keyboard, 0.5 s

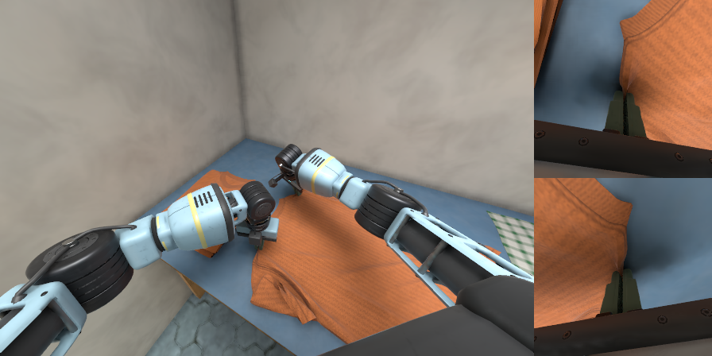R 130 526 533, 27 94 18, -58 1 82, 3. L -25 522 292, 0 100 0, 98 0 -18, 3. Base. Head -14 40. Camera 1343, 0 64 76, 100 0 0

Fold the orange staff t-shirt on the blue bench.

R> a8 r4 w11 z31 L> a13 r2 w2 q1 z32
